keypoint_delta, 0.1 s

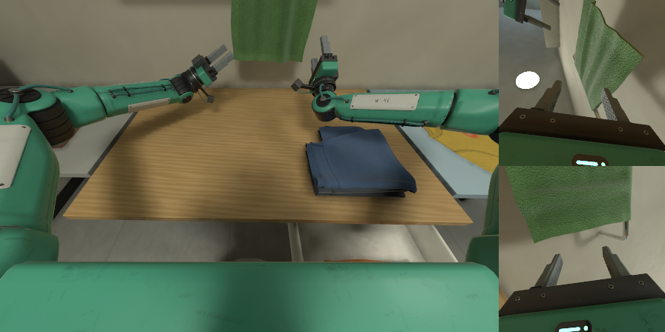R 233 202 644, 0 -42 91, -1 -91 -42, 70. L -79 209 659, 82 -47 33, -37 0 93, 70. Base. Head 0 52. Camera 1244, 0 79 62, 100 0 0

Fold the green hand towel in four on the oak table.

R500500500 L500500500 B521525500
